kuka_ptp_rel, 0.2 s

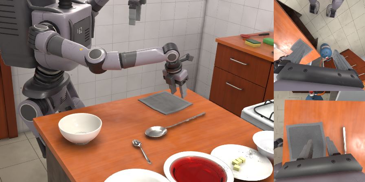R joints 79 18 -53 40 -108 85 -43, 657 -202 76, 21 32 -92, 85 -52 1, 44. L joints 137 2 -105 67 -43 98 -118, 404 0 322, 0 0 -100, 0 100 0, 94. Torso joints 353. Camera 747 -1525 650, -19 90 -40, 97 22 5

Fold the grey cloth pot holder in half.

R: PTP_REL {A1 0.25, A2 -0.90, A3 -0.50, A4 -0.74, A5 -0.85, A6 -0.68, A7 1.56}
